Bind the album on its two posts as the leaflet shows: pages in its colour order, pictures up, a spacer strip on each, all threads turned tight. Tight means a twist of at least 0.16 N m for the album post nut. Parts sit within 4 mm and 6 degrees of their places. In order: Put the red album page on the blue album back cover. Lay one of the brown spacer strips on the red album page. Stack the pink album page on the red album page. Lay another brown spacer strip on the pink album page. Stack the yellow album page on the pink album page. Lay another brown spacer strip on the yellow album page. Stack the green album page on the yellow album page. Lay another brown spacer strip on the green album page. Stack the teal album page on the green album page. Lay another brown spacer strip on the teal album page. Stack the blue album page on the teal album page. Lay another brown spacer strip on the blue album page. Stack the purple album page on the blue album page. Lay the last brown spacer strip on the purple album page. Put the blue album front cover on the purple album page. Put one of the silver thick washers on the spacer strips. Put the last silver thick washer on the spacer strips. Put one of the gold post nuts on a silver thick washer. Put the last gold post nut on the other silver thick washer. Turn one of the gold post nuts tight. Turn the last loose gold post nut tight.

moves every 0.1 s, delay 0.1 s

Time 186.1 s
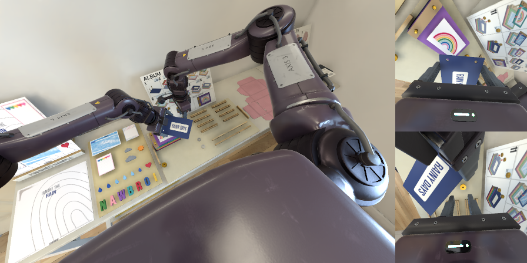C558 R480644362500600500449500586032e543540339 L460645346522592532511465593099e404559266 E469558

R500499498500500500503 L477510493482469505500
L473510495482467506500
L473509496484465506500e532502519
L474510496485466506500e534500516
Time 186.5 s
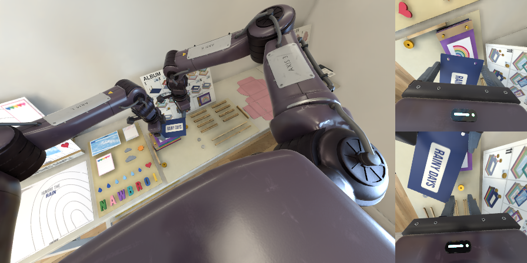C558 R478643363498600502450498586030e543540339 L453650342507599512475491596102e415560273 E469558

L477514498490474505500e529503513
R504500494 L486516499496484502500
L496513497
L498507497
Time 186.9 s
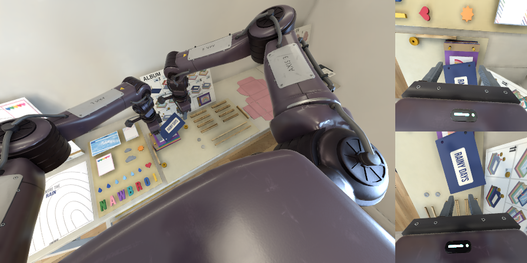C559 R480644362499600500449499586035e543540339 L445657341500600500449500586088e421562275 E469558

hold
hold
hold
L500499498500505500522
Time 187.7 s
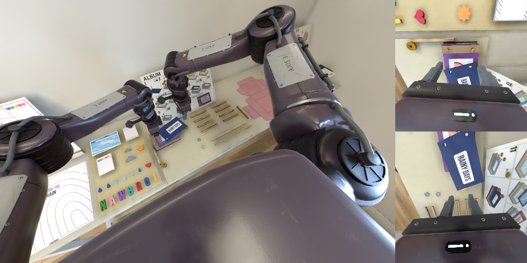C558 R480644362500600500449500586035e543540339 L446658342500600501464499593102e422561276 E469558

L501500499501519501500
L502499500501519500500
L501499500501519500500
L501500499501519501500
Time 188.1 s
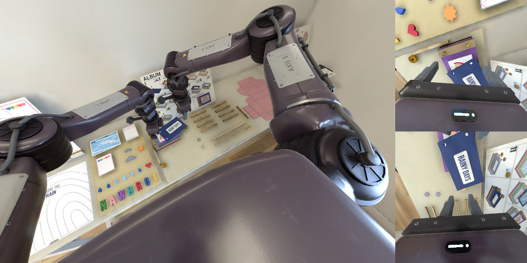C558 R480644362500600500449500586035e543540339 L447658342499600502493497600110e422560276 E469558

L501500499502519501500
L502499499502518501500
L501499500501518500500
L501500500501519500500
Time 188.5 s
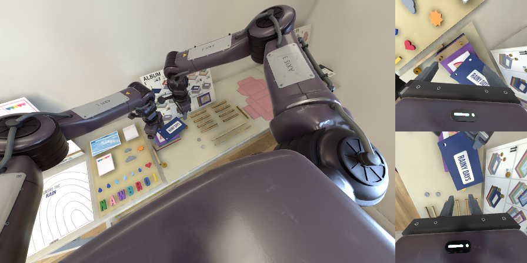C558 R480644362500600500449500586035e543540339 L447658343499600505522495598110e422558276 E469558

L501500500501519501500
L502499499501518501500
L502499499501518501500e505495502
L501500499501519501500
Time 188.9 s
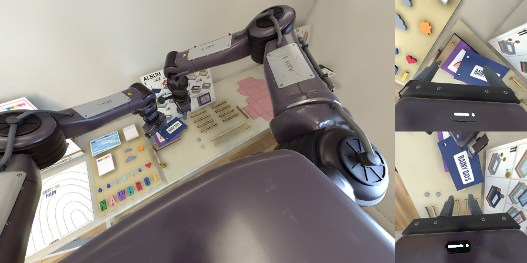C559 R480644362500600500449500586035e543540339 L448658343500600506546495589110e423556276 E469558

L502500500501519500500
L502500499501518500500
L502499499501518501500
L502499499501519501500
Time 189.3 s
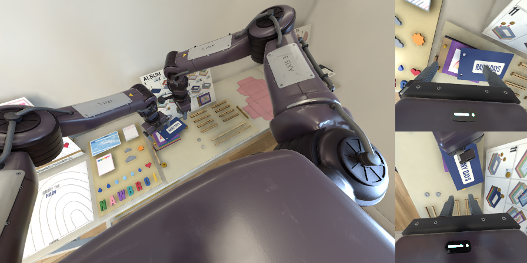C559 R480644362500600500449500586035e543540339 L449659344500600507572495570110e424553277 E469558

L502499500502519500500
L501500500502519501500e501502501
L501500499501518501500
L502500499501518500500
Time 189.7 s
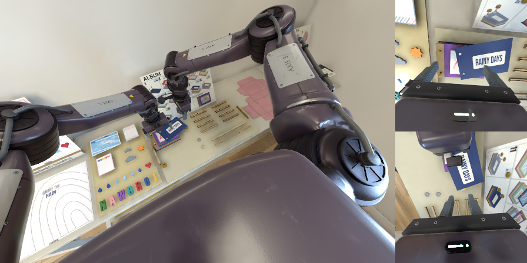C558 R480644362500600500449500586035e543540339 L450659345501600509589495545110e424552277 E469558

L502500500501519501500e503505501
L501500499501519501500
L502500499501518500500
L501499500501518500500e502504501
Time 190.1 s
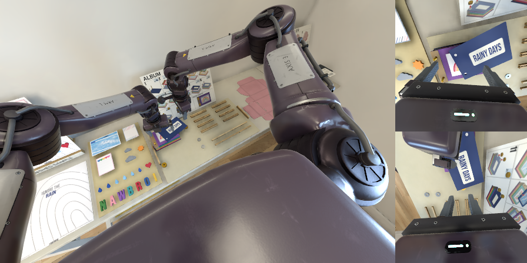C559 R480644362500600500449500586035e543540339 L451659345503599510598495518110e424552277 E469558

L502499499501519501500
L501500499501519501500
L502500499501519501500e503505502
L502500500501518501500
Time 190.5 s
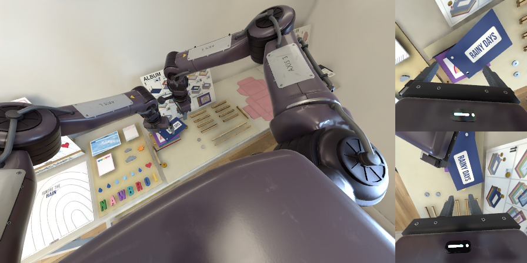C558 R480644362500600500449500586035e543540339 L452660346505599509599496489110e424553277 E469558

L501500499501518500500
L501498500502519500500e500504500
L502499499501519501500
L502500499501518501500
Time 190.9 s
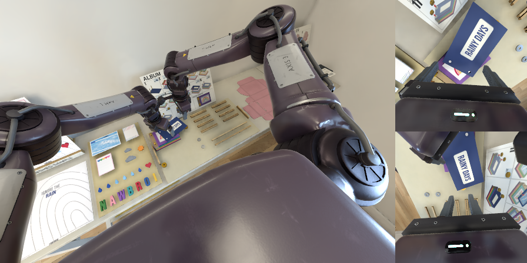C559 R480644362500600500449500586035e543540339 L452660346507599510592497461110e424553277 E469558

L502500499501518501500e504506501
L501500498501517501500
L501500499501514500500
L501499499501510500500
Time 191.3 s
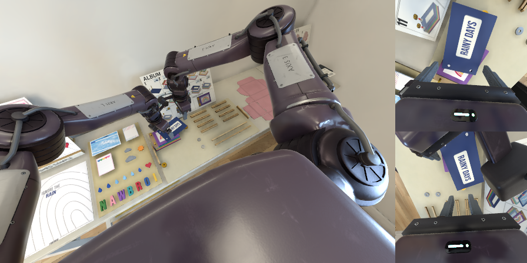C559 R480644362500600500449500586035e543540339 L453660346507599509580499440110e425554277 E469558

L500499498500506500500
L500499498500504500500
hold
L500499498500501500500
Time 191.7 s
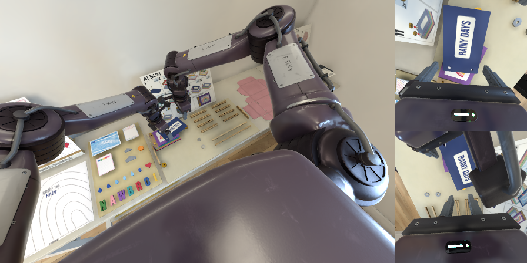C558 R480644362500600500449500586035e543540339 L453660346508599508572500431110e425553278 E469558

L500499499500501500500
L500499499
hold
hold
